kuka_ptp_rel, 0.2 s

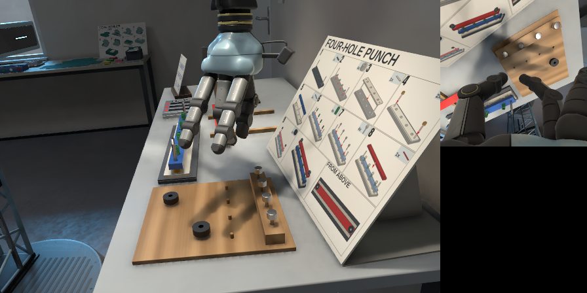R joints -15 62 -48 90 48 51 68, 759 -215 133, -5 -9 -100, -44 -89 10, 22, tips 0 -24 176, 30 125 157, 0 22 178, -30 125 157. Torso joints 591. Base. Camera 768 -801 360, -7 91 -40, 100 4 -8

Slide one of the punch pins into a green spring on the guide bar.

PTP_REL {A1 3.41, A2 4.86, A3 -3.05, A4 -7.13, A5 2.84, A6 5.60, A7 13.16}
GRIP(23.0)
